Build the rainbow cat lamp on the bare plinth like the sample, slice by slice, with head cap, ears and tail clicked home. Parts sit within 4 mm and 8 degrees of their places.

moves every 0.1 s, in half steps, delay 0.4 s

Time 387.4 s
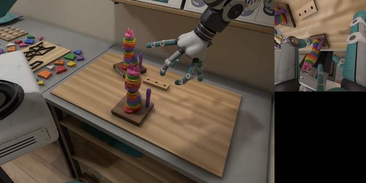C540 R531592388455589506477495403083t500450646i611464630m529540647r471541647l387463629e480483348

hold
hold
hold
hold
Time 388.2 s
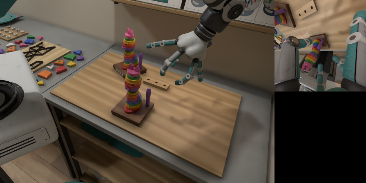C540 R531592388455589506477495403083t500450646i611464630m529540647r471541647l387463629e480483348

done
